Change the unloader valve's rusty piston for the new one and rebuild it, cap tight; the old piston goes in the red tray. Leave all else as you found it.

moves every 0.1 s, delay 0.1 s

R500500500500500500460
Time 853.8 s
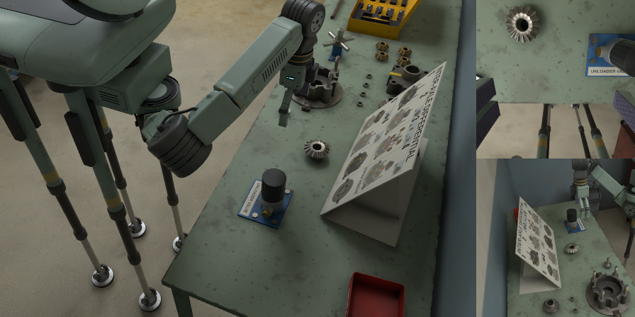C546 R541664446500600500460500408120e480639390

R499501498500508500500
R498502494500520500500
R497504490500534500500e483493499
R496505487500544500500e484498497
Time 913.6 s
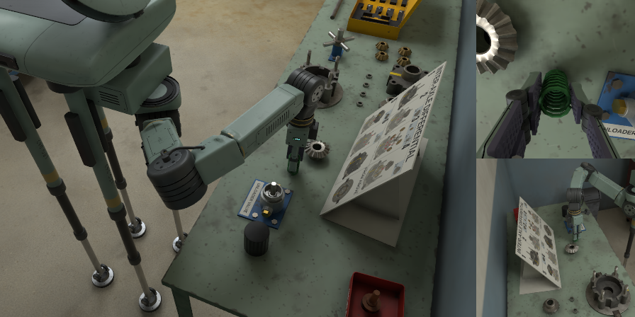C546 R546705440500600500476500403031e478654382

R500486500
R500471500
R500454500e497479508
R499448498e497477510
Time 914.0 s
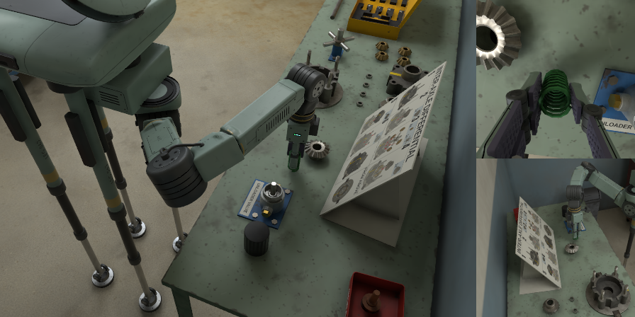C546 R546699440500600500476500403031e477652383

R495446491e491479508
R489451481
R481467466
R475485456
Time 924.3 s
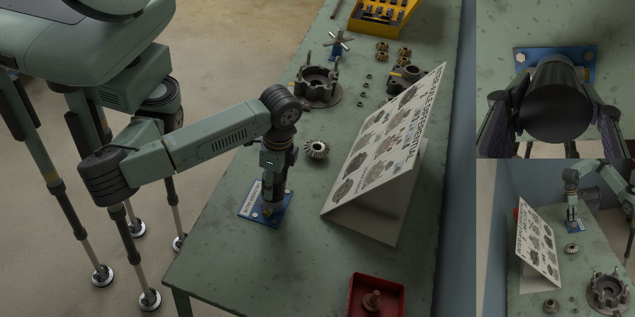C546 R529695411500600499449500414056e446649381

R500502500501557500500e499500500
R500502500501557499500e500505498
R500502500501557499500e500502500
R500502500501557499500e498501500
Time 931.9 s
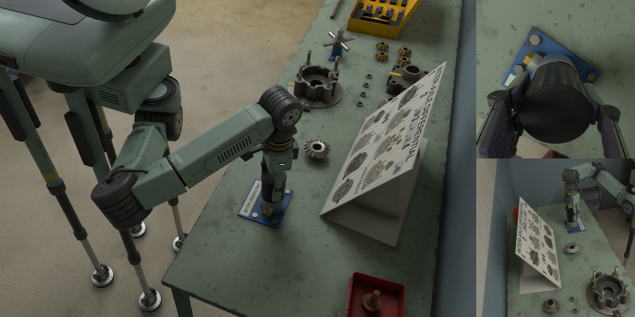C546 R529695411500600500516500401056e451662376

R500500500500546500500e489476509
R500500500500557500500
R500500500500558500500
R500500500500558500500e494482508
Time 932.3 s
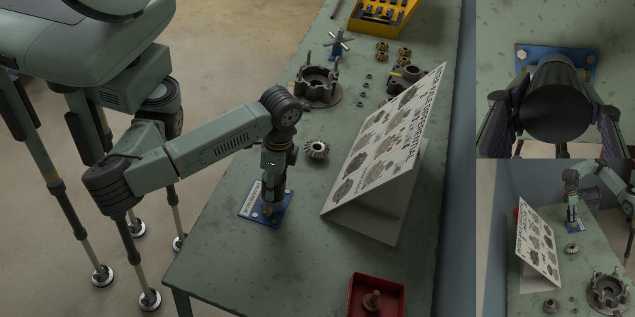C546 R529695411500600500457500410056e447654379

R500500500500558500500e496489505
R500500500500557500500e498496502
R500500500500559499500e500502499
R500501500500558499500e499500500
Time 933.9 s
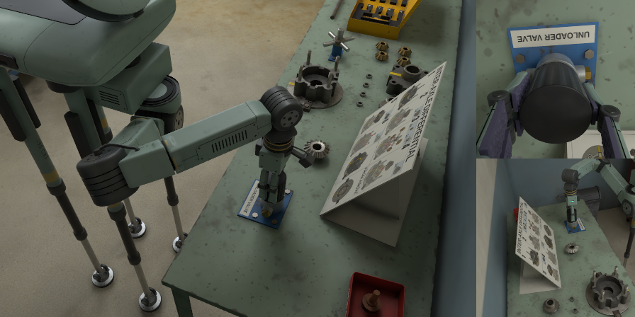C546 R529695411500600500555500584056e445649381

R499502501500559500500e501499501
R500502501500558500500e500500500
R500502501500558500500e500502499
R500502501500559500500e499500500
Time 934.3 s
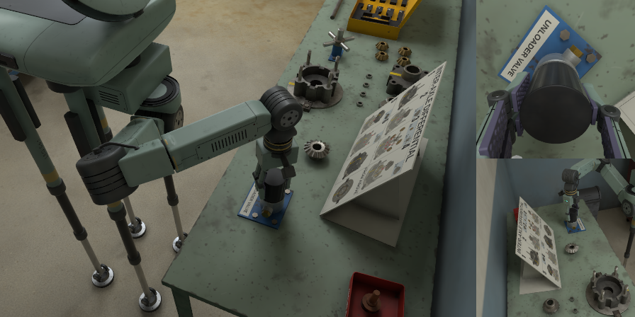C546 R529696411500600500599500516056e445649381

R500502501500557500500e499500500
R500502501500557500500e498497501
R500502501500555500500e499499500
R500502501500536500500
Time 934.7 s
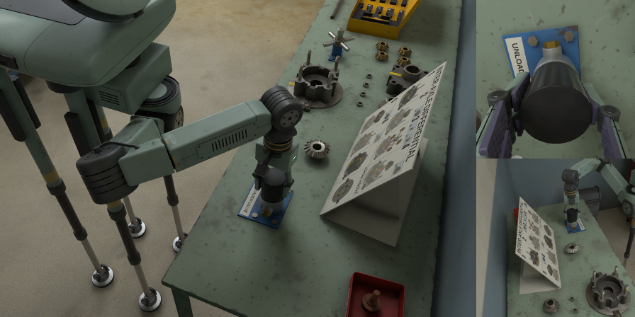C546 R529696411500600500580500440056e445649381

R500502500500515500500
hold
hold
R500502501500499499514
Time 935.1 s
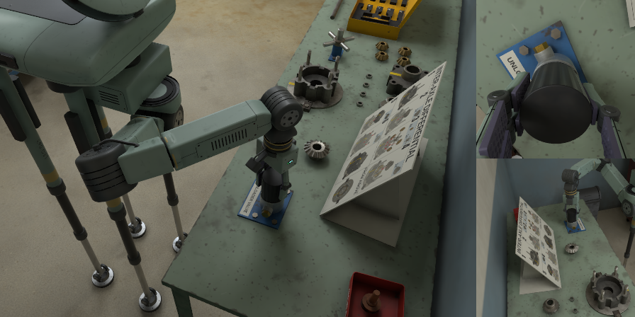C546 R529696411500600500564500423056e445648382

hold
hold
hold
R500500500500496500500
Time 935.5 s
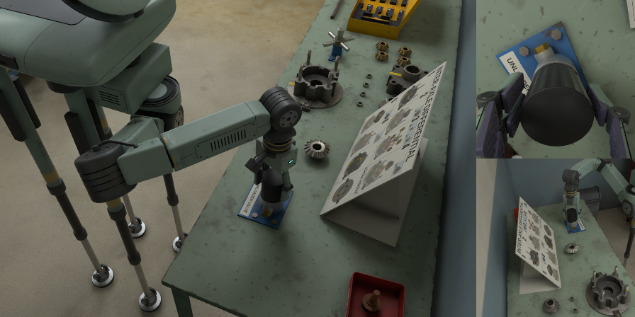C546 R529696411500600500565499424070e445648382

R500500500500477501500e506515492
R500500500500456501500
R501500500500445500500
R500500500500441500500e507517493
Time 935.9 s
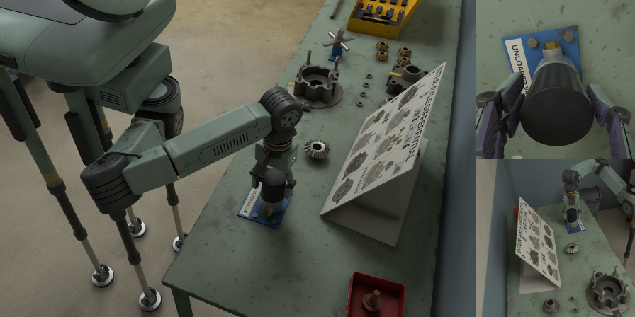C546 R529696411500600500584500446070e447653379

R500500500500442500500e504508497
R500500500499442500500e500502499
R500500500499441500500e500500500
R500500500500442500500e501503499
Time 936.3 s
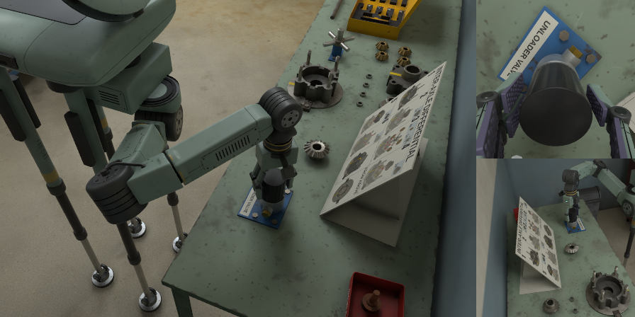C546 R529696411500600500593500536070e449658377

R500500500500442500500e500500500
R500500500500441500500e499496502
R500500500499441500500e500498501
R500500500500442500500e499500500
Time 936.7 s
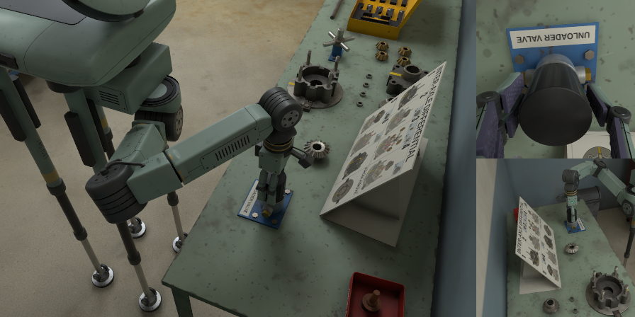C546 R529696411500600500546500589070e449658377

R500500500500442500500e501502499
R500499500500441500500e501500500
R500500500499441500500e501500500
R500500500499442500500e500498501
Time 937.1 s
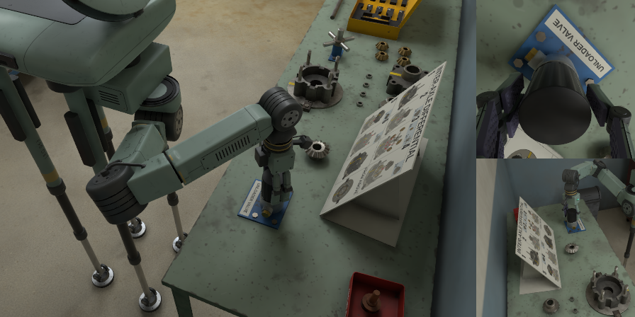C546 R529696411500600500458500591070e449658377

R500500500500441500500e500498501
R500500500500442501500e499497501
R500500500500441500500e501503499
R500500500500441500500e500500500
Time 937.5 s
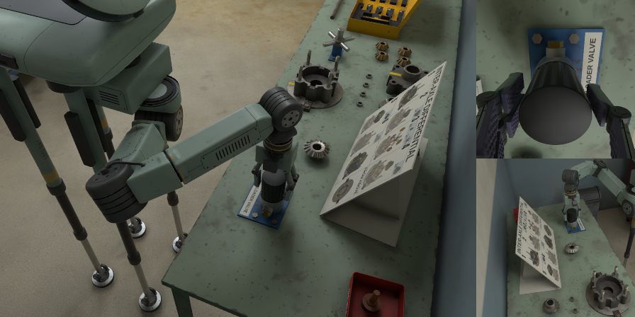C546 R529696411500600500405500530070e449658377

R500500500500442500500e499497501
R500500500499442500500e500500500
R500500500499441500500e500500500
R500500500500442500500e501503499
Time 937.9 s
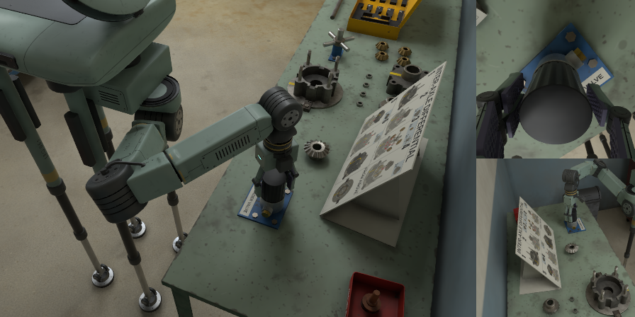C546 R529696412500600500413500451070e449658377

R500499500500441500500e500500500
R500500500500441500500e500500500
R500500499499442500500e502503499
R500500500499446500500
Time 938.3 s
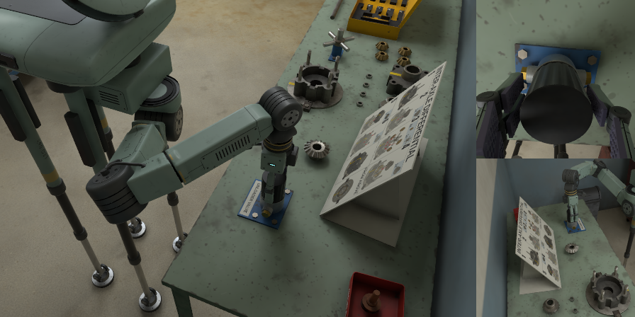C546 R529696411500600500478500403070e449658377

R500500500500465500500
hold
hold
R500500500500500500474
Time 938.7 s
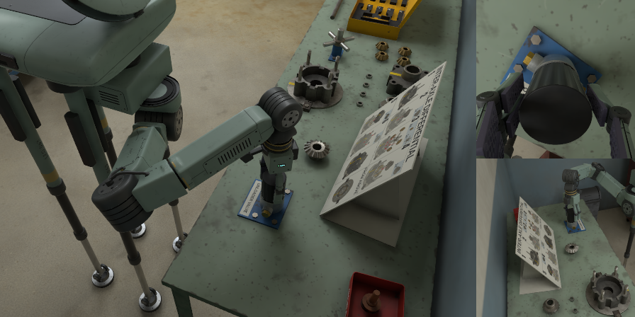C546 R529696411500600500519500402070e451663376

R500500500
hold
hold
hold
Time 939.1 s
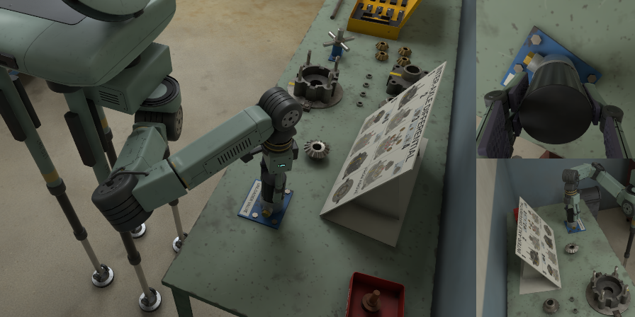C546 R529696411500600500519500402060e451663376

hold
hold
hold
hold
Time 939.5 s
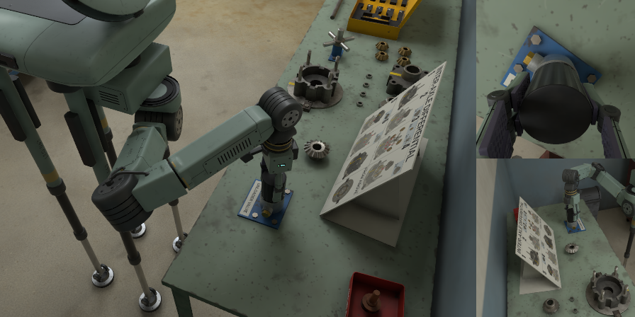C546 R529696411500600500519500402056e451663376

hold
R500500500500523500500e494485505
R500500500500546500500
R500500500500559500500
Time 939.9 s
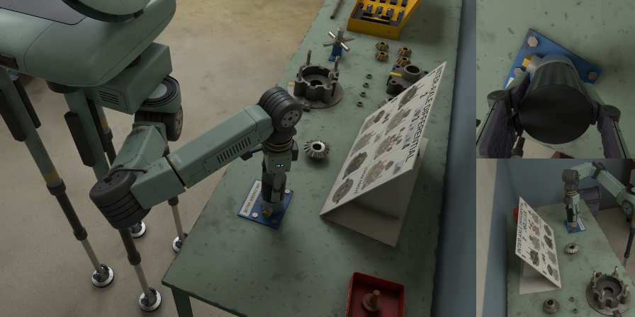C546 R529696411500600500499500400056e450661376

R500501500500558500500e488470513
R500501500500558500500e492478510
R500501500500558500500e497490505
R500501500501558500500e500500500
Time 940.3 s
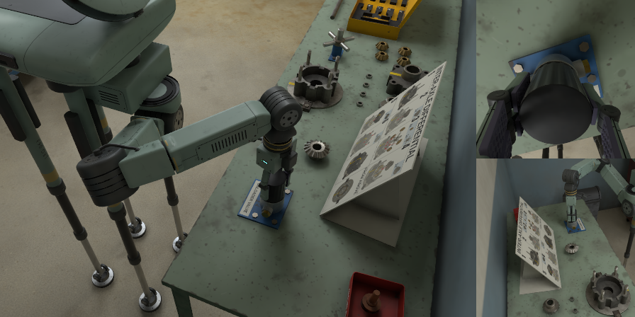C546 R529696411500600500426500432056e445650381

R500501500501559500500e501505498
R500501500500558500500e500500500
R500501500500558500500e499500500
R500501500500559499500e500503498
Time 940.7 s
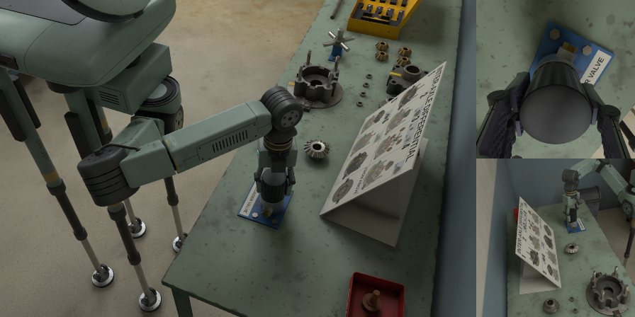C546 R529696411500600500400500508056e446650381

R500501500500559499500e499502499
R500501500500558499500e498500500
R500501500500558499500e499503499
R499502500500558499500e498501500
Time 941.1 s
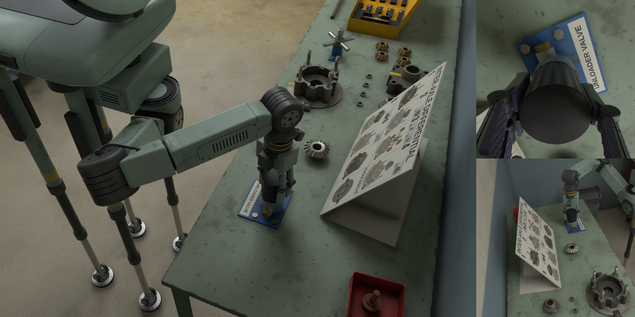C546 R529696411500600500439500579056e446649381

R499502500500558499500e498499501
R499502500500558500500e500502499
R500502500500558500500e500500500
R500502500500559500500e499499501
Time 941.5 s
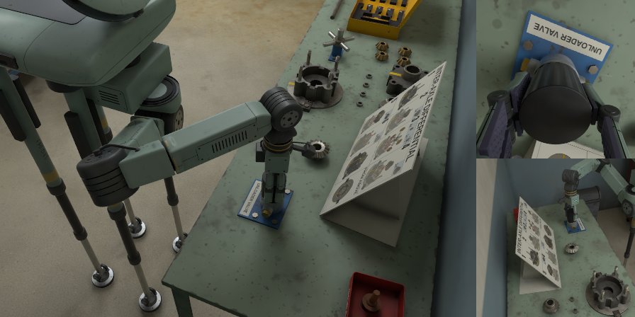C546 R529696411500600500516500599056e445650381

R500502500500559500500e500503499
R499502500500559500500e499500500
R500502500500557500500e500499500
R500502501500559500500e500503498
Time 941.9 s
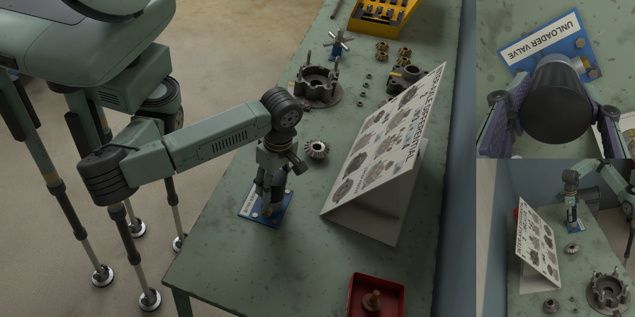C546 R529696411500600500584500555056e445650381

R500502501501558499500e499502499
R500502501500559499500e498500500
R500502500500559499500e498499501
R500503500500558499500e497497502
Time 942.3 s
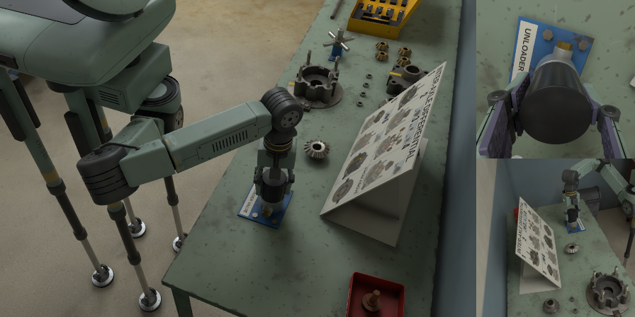C546 R529696411500600500597500476056e446649381

R500503500500555499500e498501500
R500503500500536499500e499506497
R500502500500514499500
hold
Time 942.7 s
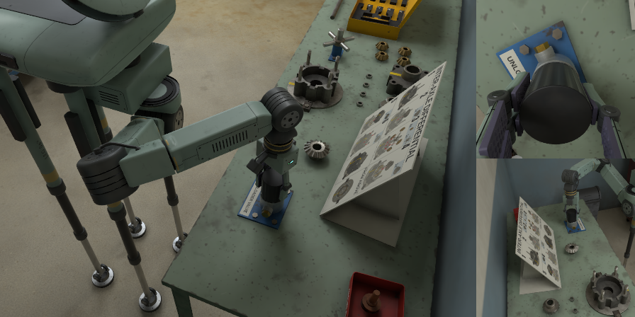C546 R529696411500600500565500424056e446649381

hold
R500502500500500499514
hold
hold
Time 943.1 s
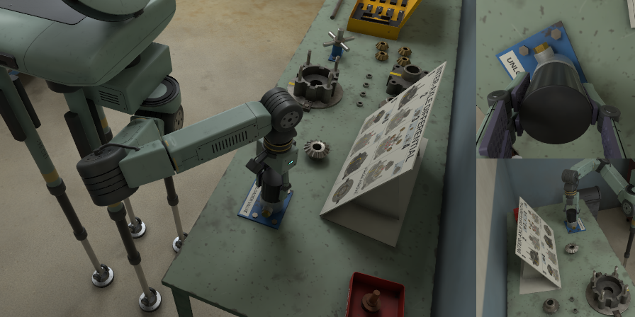C546 R529696411500600500565500424056e445649381

hold
R500500501
hold
R500500500500496500500
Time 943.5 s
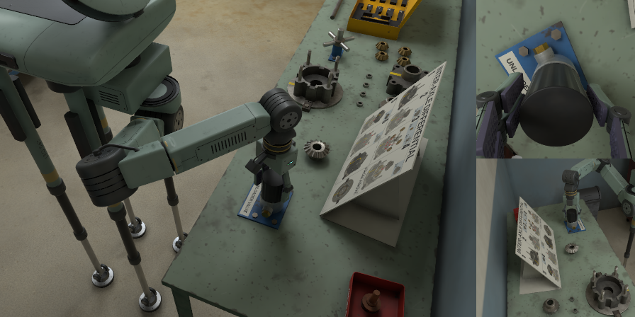C546 R529697411500600500565500424070e445650381

R500500500500479500500
R500500500500459500500
R500500500499448500500
R500499500499445500500e508515494
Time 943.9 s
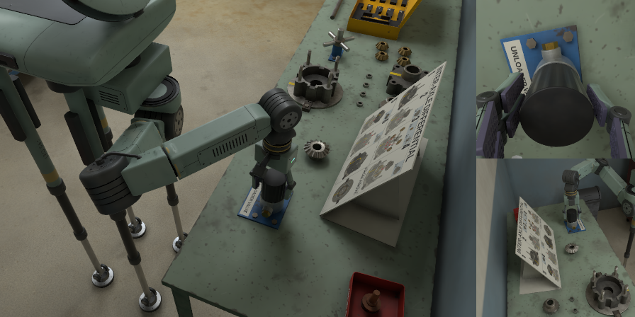C546 R529697411501600500588500453070e446653379

R500499500499446501500e507510496
R500500500500447501500e502502499
R501500500500446500500e501502499
R500500500500446500500e499499500
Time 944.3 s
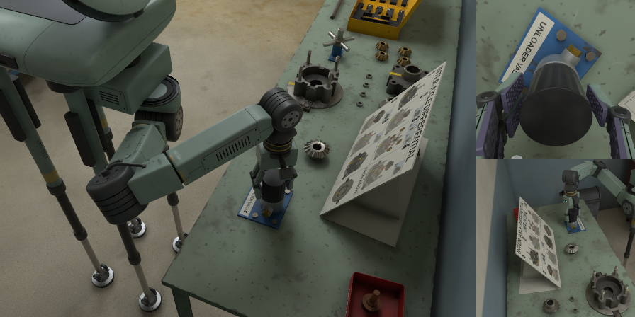C546 R529697411500600500596500528070e449658377

R500499500500446500500e499498501
R500500500500445500500e500501500
R500499500500446500500e499498501
R500500500499450500500
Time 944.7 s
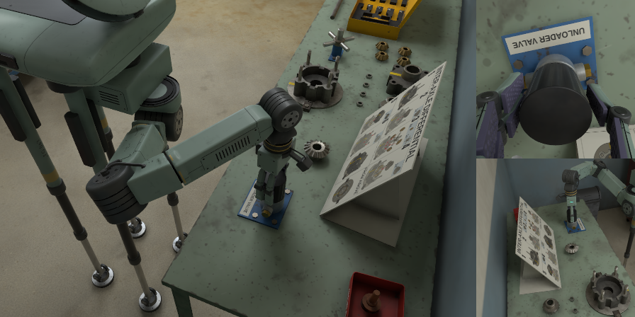C546 R529696411500600500558500582070e449658377

R500500500499467500500e503503499
R500500500500486500500
hold
R500500500500500500474
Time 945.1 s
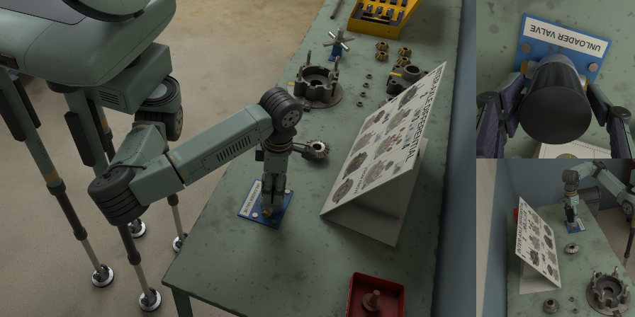C546 R529696411500600500513500599070e449659377

hold
hold
hold
hold
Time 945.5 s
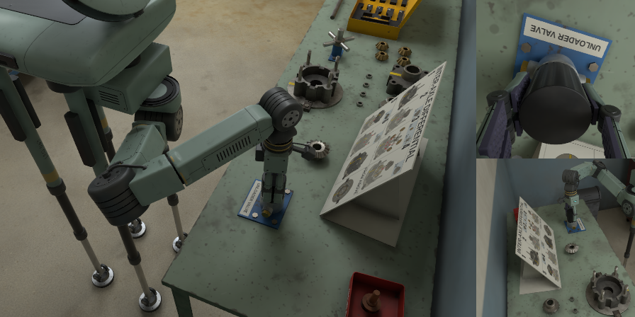C546 R529696411500600500513500599057e449659377

hold
hold
hold
hold
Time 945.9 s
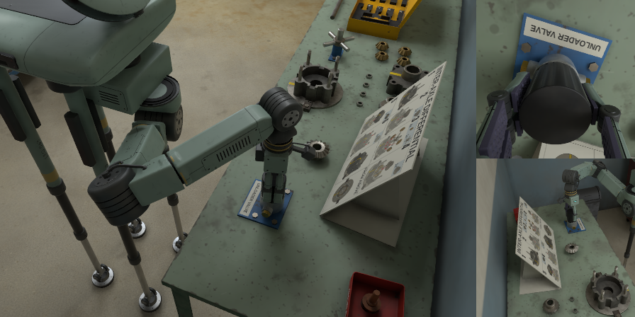C546 R529696411500600500513500599056e449659377

hold
R500500500500519500500
R500500500501538500500
R500501500501548500500
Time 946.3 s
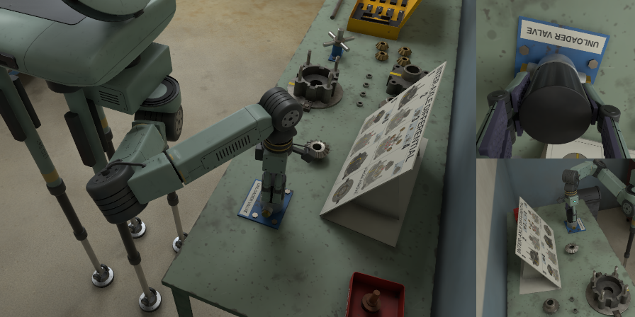C546 R529696411500600500529500596056e449658377

R500501500501548500500
R500501500501548500500e494489505
R500501500501547499500e496495503
R500501500500548499500e499502499
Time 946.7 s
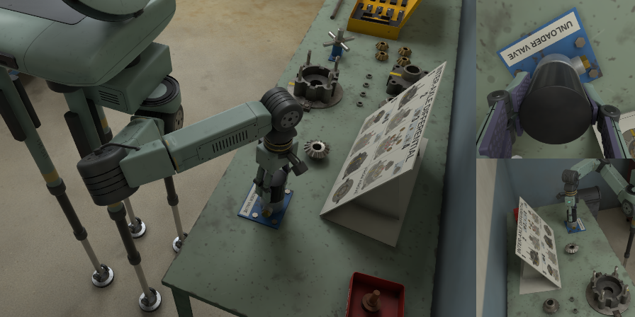C546 R529696411500600500583501556056e446649381

R500502500500547499500e499502499
R500502500501543499500e500509496
R500502500501536499500
R500502500500530499500e496497502
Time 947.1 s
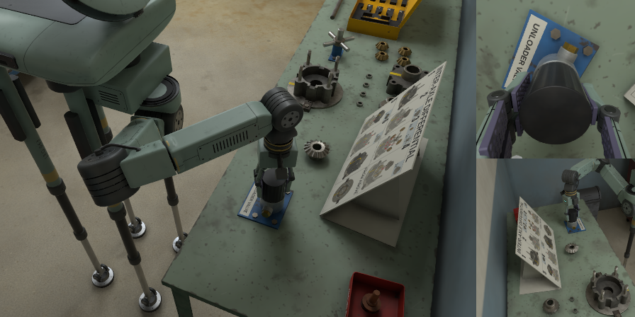C546 R529696411499600500600501498056e446650381

R500502501500525499500e498501500
R500502500500522499500e501509496
R500502499501520500500
R499502499500512500500
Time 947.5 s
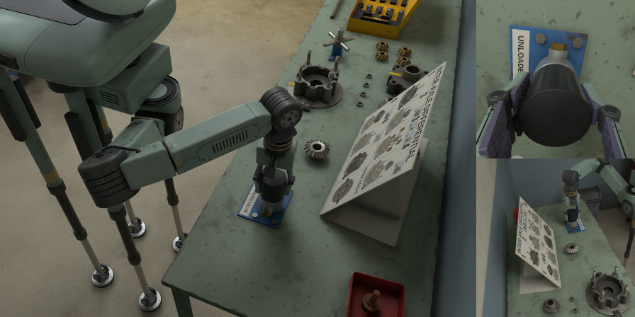C546 R529697412500600500595500470057e446650381

R499502499500506500500
hold
hold
R499502500500502500524
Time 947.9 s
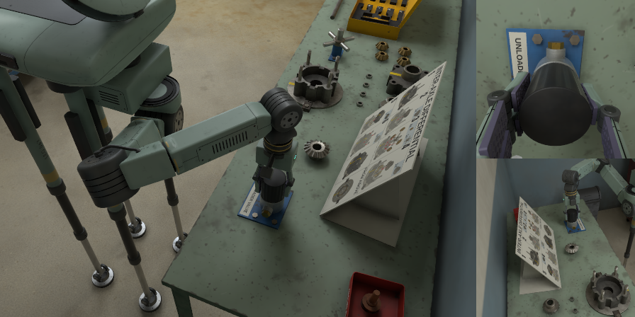C546 R529697411500600500592500462056e446650381

hold
hold
hold
hold
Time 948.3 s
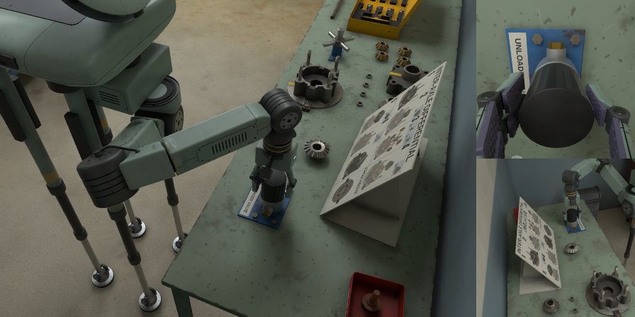C546 R529697411500600500592500460073e445650381

hold
R500494500
R500484500
R500471500
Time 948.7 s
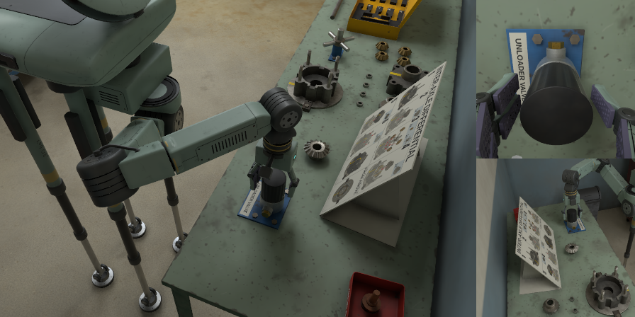C546 R529696411500600500592500460080e445650381

R499462501e504489505
R493458505e504493503
R485459510e501497501
R477465515500500500540e495497502
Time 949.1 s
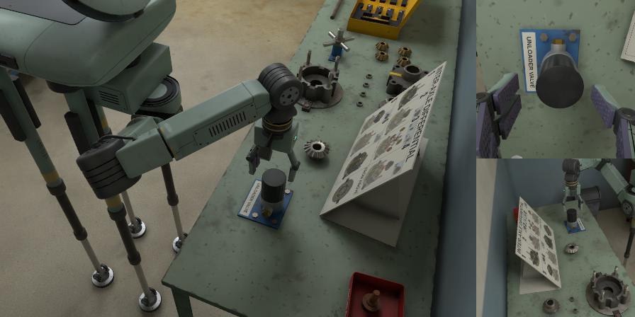C546 R527680413500600500592500460080e446646383

R472475519e492502500
R473484518e491501501
R478490514e491499502
R487494509e494498502
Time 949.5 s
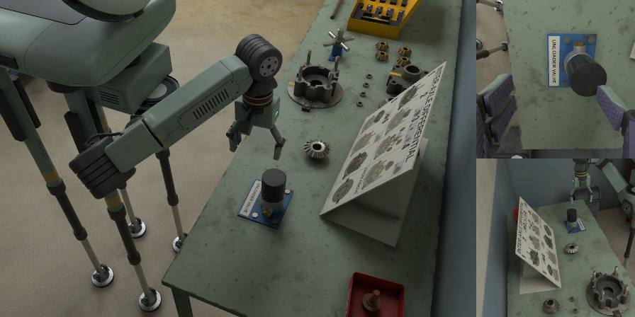C546 R517670420501600500592499460095e443646383

R494498504
hold
hold
hold
